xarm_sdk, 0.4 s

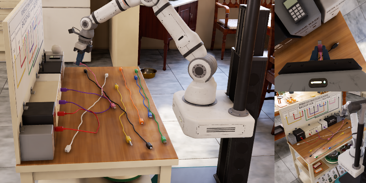R 631 -329 838, 25 -12 -96, -43 -90 0, 14. Base. Camera 555 1654 1471, -11 -92 -37, -99 11 3
arm.set_servo_cartesian([631.3, -329.2, 837.6, -180.0, -16.3, -25.3])
arm.set_gripper_position(108)
base.move(0.0, 0.0, 0.0)

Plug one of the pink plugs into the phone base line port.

arm.set_servo_cartesian([653.9, -342.8, 834.8, -180.1, -16.4, -8.3])
arm.set_gripper_position(1)
